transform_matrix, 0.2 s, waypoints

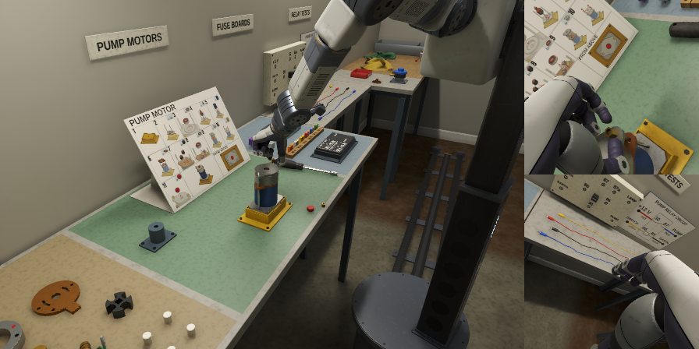R 304 -470 496, 0 0 -100, 100 0 0, 96, tips 15 -12 123, 21 106 124, 4 106 125, -13 107 122, -28 104 102. L 341 479 147, -1 -1 -100, -97 22 0, 10, tips 18 -29 106, 18 -65 108, 6 -43 74, -10 -40 66, -21 -39 60. Camera -264 1165 608, 60 -64 -48, -73 -69 0
right matrix: 0.000 1.000 0.001 0.304 1.000 0.000 0.000 -0.470 0.000 0.001 -1.000 0.496; gripper: 0.096; thumb: 0.015 -0.012 0.123; index: 0.021 0.106 0.124; middle: 0.004 0.106 0.125; ring: -0.013 0.107 0.122; little: -0.028 0.104 0.102
left matrix: -0.224 -0.975 -0.006 0.341 -0.974 0.224 -0.008 0.479 0.010 0.004 -1.000 0.147; gripper: 0.010; thumb: 0.018 -0.029 0.106; index: 0.018 -0.065 0.108; middle: 0.006 -0.043 0.074; ring: -0.010 -0.040 0.066; little: -0.021 -0.039 0.060

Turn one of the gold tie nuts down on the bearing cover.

right matrix: 0.000 1.000 0.000 0.305 1.000 0.000 0.000 -0.469 0.000 0.000 -1.000 0.496
left matrix: 0.239 -0.971 0.003 0.342 -0.971 -0.239 -0.001 0.479 0.002 -0.003 -1.000 0.147; little: -0.021 -0.039 0.059
